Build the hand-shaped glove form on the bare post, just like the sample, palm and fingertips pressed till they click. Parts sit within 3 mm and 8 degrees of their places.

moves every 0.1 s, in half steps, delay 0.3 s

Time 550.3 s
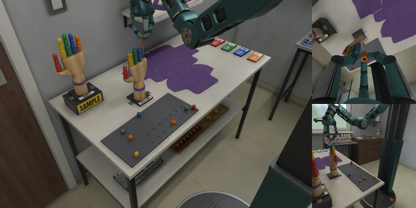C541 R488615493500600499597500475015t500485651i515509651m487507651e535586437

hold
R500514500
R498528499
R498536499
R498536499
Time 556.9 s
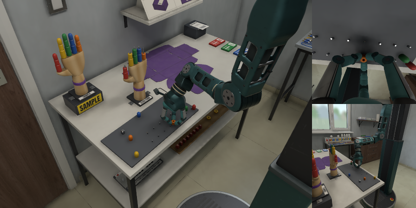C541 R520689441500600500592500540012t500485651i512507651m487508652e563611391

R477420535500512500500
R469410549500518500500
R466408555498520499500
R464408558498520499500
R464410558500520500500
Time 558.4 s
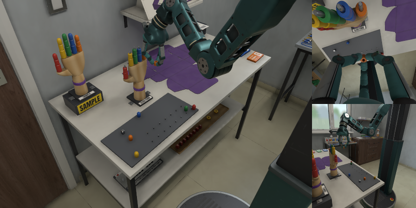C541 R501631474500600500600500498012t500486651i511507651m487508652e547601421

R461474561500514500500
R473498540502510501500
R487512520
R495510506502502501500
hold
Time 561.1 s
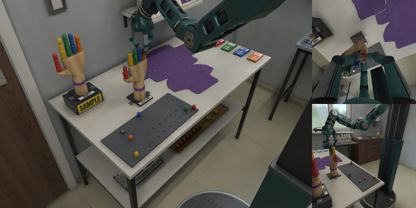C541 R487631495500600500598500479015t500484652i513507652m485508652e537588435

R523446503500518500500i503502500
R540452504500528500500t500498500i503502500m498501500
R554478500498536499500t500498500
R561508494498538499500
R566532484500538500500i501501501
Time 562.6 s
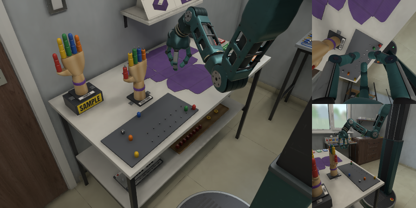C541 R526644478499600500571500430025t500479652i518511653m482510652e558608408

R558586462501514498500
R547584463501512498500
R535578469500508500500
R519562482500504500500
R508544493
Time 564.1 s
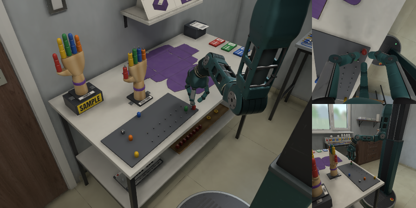C541 R545681465500600500559500419025t500479652i518511653m482510652e566612387

hold
R500500500
hold
hold
Rt500504501i495497500m504498501
hold
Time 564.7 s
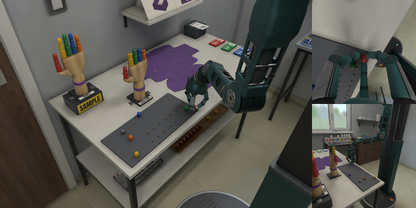C541 R545688465500600500559500419025t500479652i518511653m482510652e566612389

Rt500504500i495497500m504497500
Rt500506500i495497500m506497500
Ri495497500m506497500
Rt500504497i493496496m507496496
Rt500514492i481489487m519489487
Rt500523485i471483476m529483476
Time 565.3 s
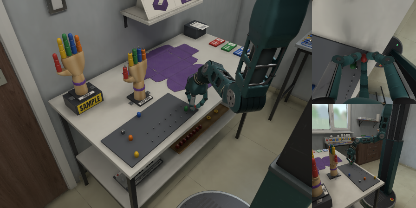C541 R545688465500600500559500419015t500484653i513508653m486508653e566612388

R497486500t500525484i469482475m531482474
R490462500500496500500i470483476
R474436497500486500500t500524485
R453420495500474500500
R434414493500466500500
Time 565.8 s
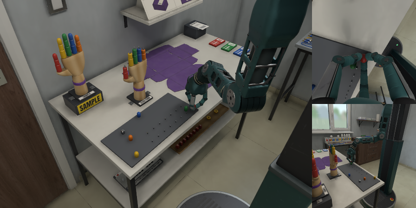C541 R545688465500600500559500419010t500486652i511506652m488507652e566612388

R422416492500462500500
R418422491500460500500
R413426490500458500500
R411428490497460500500
R408428491497460500500
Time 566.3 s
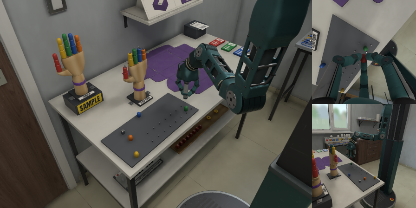C541 R533668464500600501576500435010t500486651i511506652m488507652e565612389

R407430492499460502500
R405432491499460502500
R404434495499460502500
R402434498499460502500
R403438503500460500500
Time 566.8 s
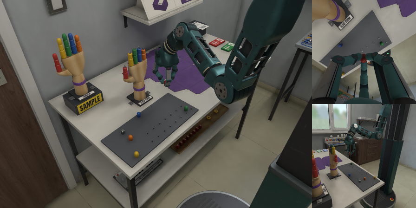C541 R510650461500600500594500466010t500486651i511506652m488507652e558610400

R408442506500460500500
R418446514499460502500
R425452520499460502500
R438460530499460502500
R451468535500460500500
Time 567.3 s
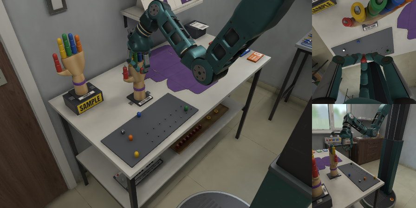C541 R485634461501600501600499501010t500486651i511506652m488507652e541602415

R466480542500462500500
R477494545500464500500
R486508540499472502500
R492520527500482503500
R497522513502490501500
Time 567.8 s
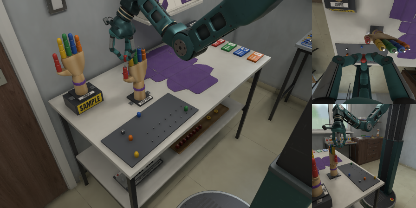C541 R470624469501600500593499536010t500486651i511506652m488507652e528588428

R500514503
hold
hold
hold
R502514501
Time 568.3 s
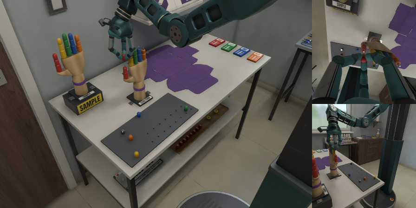C541 R468628475500600500586500550010t500486651i511506652m488507652e525582434

R500526503
R500534500
R500534500
R501538498
R500540500
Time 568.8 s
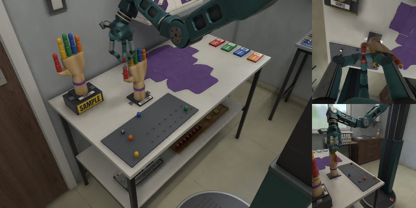C541 R468631475500600500587500550010t500486651i511506652m488507652e525583434

R500540500
R500544500i471483478m530481476
R500538500i471483476
hold
hold
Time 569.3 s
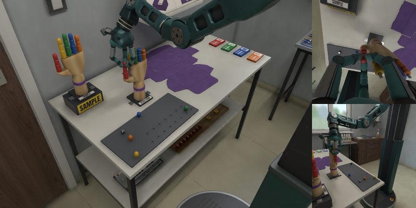C541 R468637475499600501587500550010t500486651i511506651m488507651e526583433

R500536500
R500534500t500518490i477487484m524486484
R500520500t500506497i492495496m509495496
R500508500t500499500i500500501m500500501
R500506500t500499500i501500500m499500500
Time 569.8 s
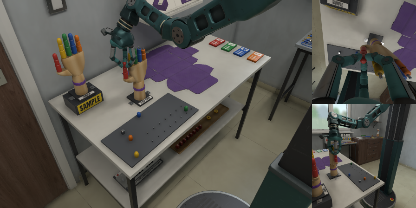C541 R468638475499600501587501550010t500486651i510506651m488507651e525583433

R500504500t500499500i501501500m499501500
R500498500t500498500i501501499m499501499
R501490498i502501499
R500470497
R498448496500504500500
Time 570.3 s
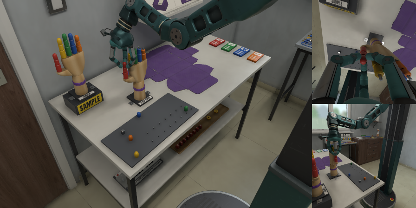C541 R468638475500600500587500550015t500483651i512507651m485509652e526583433

R494424488500512500500i503502501m498501500
R496420476500520500500t500498501m498501501
R505458461500530500500i503502502m498501501
R522510453498534499500t500498501m498501501
R547550453498526499500i502501501
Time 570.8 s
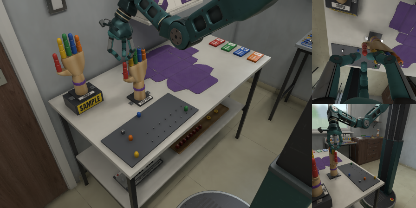C541 R467626473500600501589500545019t500482651i515509651m484509651e525583433

R570566464500514500500t500499500
R588572473500502500500
R593570479500494500500t500499500
R593570482498490499500
R592572484498488499500
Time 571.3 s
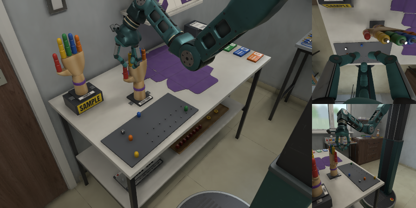C541 R478632463500600501597500526025t500479652i518510653m482510652e534596422

R588574486500488500500
R588576488500488500500
R591574495500488500500
R594570503500488497500
R595564512500486497500
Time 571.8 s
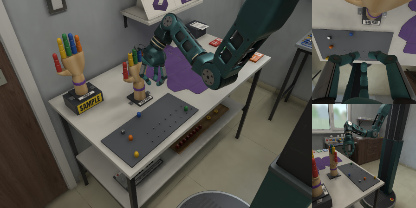C541 R502651459499600500594500535025t500479652i518511653m482510652e550606410

R594560516500486500500
R590560518500486500500
R579560517501488498500
R553552511501492498500
R528540507
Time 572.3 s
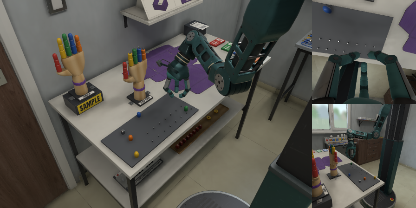C541 R526668461499600500589501545025t500479652i518511653m482510652e560609405

R509522505
hold
hold
hold
R500524497
